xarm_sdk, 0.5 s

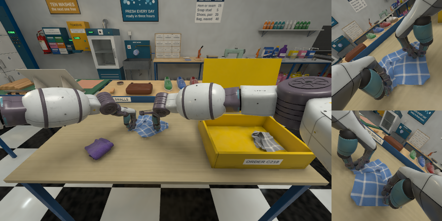R 853 51 27, -1 -1 -100, 98 17 -1, 0, tips 21 48 154, 34 66 155, 9 65 155. L 866 216 22, 0 -1 -100, -94 34 -1, 0, tips 21 -46 153, 34 -66 155, 9 -65 154. Base. Head 0 32. Camera 246 0 520, 85 0 -52, 0 -100 0
right.set_servo_cartesian([852.7, 51.4, 26.6, -179.6, 0.4, 100.0])
right.set_gripper_position(0)
right.move_thumb(21.4, 48.0, 153.6)
right.move_index(34.1, 66.2, 155.0)
right.move_middle(8.7, 64.7, 155.0)
left.set_servo_cartesian([865.5, 216.3, 21.7, -179.7, -0.5, -110.0])
left.set_gripper_position(0)
left.move_thumb(21.4, -45.8, 153.3)
left.move_index(33.6, -65.7, 155.0)
left.move_middle(9.3, -64.7, 154.1)
base.move(0.0, 0.0, 0.0)
head.move(-0.1, 31.5)

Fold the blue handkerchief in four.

right.set_servo_cartesian([847.5, 21.4, 16.1, -179.7, 0.6, 100.6])
right.move_thumb(23.7, 73.3, 143.8)
right.move_index(31.2, 52.8, 150.2)
right.move_middle(7.0, 50.0, 148.4)
left.set_servo_cartesian([865.0, 216.9, 17.7, -179.7, -0.4, -110.0])
left.move_thumb(21.7, -54.8, 152.8)
left.move_index(33.6, -60.8, 154.0)
left.move_middle(8.9, -59.3, 153.5)
base.move(0.1, 0.0, 0.0)
